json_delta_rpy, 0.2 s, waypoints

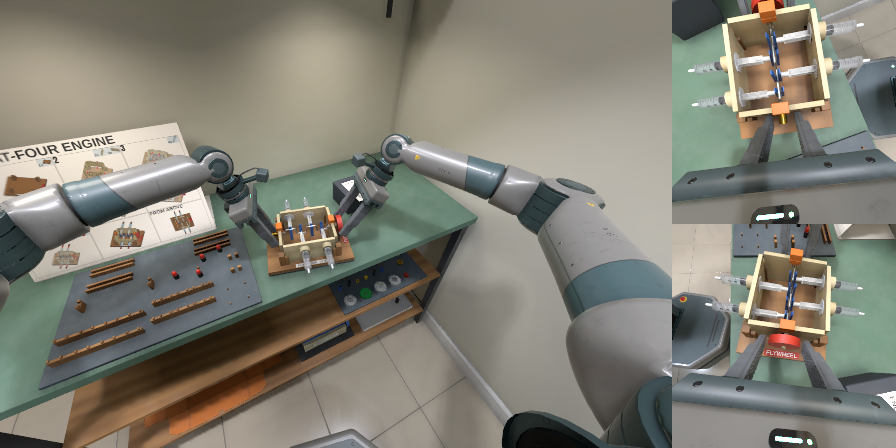R 664 -159 70, 0 55 -84, 100 0 0, 66. L 665 40 58, 0 -34 -94, -100 1 0, 38. Base. Head -13 43. Camera 137 -20 580, 71 -17 -69, -23 -97 0

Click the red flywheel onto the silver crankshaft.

{"right": {"position": {"x": -0.4, "y": 0.8, "z": -0.1}, "rotation": {"roll": 0.1, "pitch": 0.1, "yaw": 0.0}, "grip": 0.51}, "left": {"position": {"x": 0.1, "y": 0.2, "z": -0.1}}, "base": {"forward": 0.0, "left": 0.1, "turn_left": 0.0}}
